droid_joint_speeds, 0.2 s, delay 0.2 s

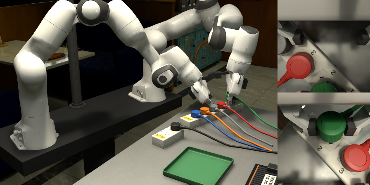R joints 68 38 -19 110 14 -5 6, 544 192 53, 51 39 -76, 60 -80 -1, 80. L joints 122 -66 -96 112 -57 78 -96, 612 230 78, -17 -12 -98, -60 80 0, 36. Camera 1313 -995 588, -67 66 -34, 71 71 -2

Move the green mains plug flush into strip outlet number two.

[-0.01, 0.01, 0.01, 0.00, 0.00, -0.01, 0.00, 0.00, 0.01, 0.00, -0.01, 0.00, 0.00, 0.00, 0.00, 0.67]
